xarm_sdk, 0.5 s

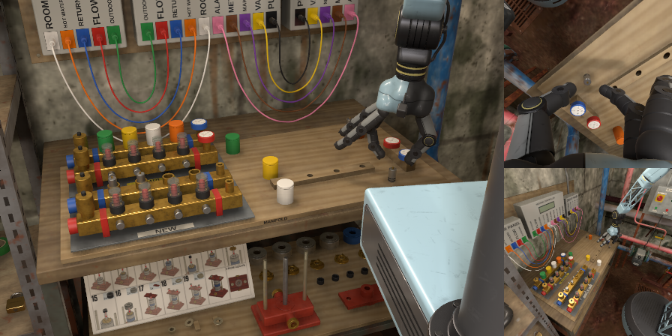R 700 -1 84, 3 5 -100, 46 89 6, 41, tips 0 -33 176, 30 119 162, 0 31 178, -30 124 157. Camera -328 396 630, 88 -7 -48, -9 -100 -2
arm.set_servo_cartesian([700.2, -1.3, 84.3, 176.8, 0.0, 152.5])
arm.set_gripper_position(229)
arm.move_thumb(0.0, -33.4, 175.7)
arm.move_index(30.3, 118.8, 162.1)
arm.move_middle(0.0, 30.9, 178.0)
arm.move_ring(-30.3, 124.2, 157.1)

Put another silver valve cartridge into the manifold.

arm.set_servo_cartesian([701.0, -0.8, 50.7, 177.0, 0.2, 152.2])
arm.set_gripper_position(134)
arm.move_thumb(0.0, -25.1, 175.6)
arm.move_index(30.3, 124.4, 156.5)
arm.move_middle(0.0, 21.3, 178.0)
arm.move_ring(-30.3, 123.9, 157.6)
